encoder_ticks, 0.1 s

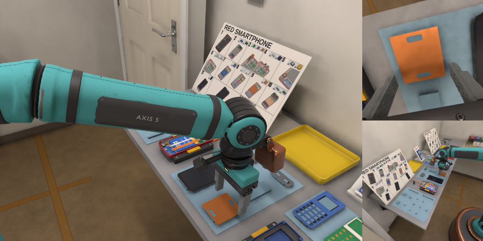R joints 29 3 104 0 73 -19, 597 -302 34, 0 0 -100, 17 99 0, 78. Camera 195 -589 594, 53 63 -57, 76 -65 0
2382,2081,3234,2045,2875,1827,78

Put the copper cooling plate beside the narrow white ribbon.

2383,2084,3246,2052,2859,1830,78
